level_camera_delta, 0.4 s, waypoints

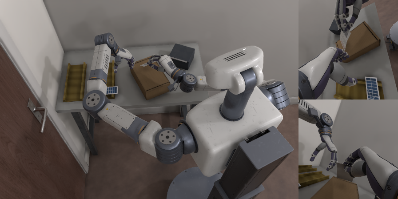R -34 1078 951, -77 46 44, -20 -83 52, 0, tips 15 41 124, 24 53 125, 6 54 125, -10 43 56, -22 42 51. L -175 1109 948, -18 98 -10, -84 -21 -49, 76, tips 15 -2 124, 21 -92 125, 4 -92 125, -13 -93 122, -27 -92 108. Base. Camera 2049, -3 83 56, 100 4 0

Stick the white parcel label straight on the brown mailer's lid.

R502521498497500503500t500504499i498496499m500497498r500500500l501500500 L502500501500500500499t500500500i500500500m500500500r500500500l499498499 B500500500
